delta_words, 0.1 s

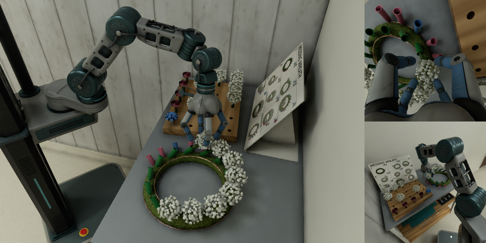R 59 688 735, -3 96 -27, 99 6 12, 68, tips 0 -43 157, 43 0 157, 0 44 157, -41 0 157. Base. Camera 796, -1 65 76, 100 2 0

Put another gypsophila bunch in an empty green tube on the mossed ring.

R right 2 up 23 away 9 open 7t500496500i504500500m500503500r494500500 B500500500
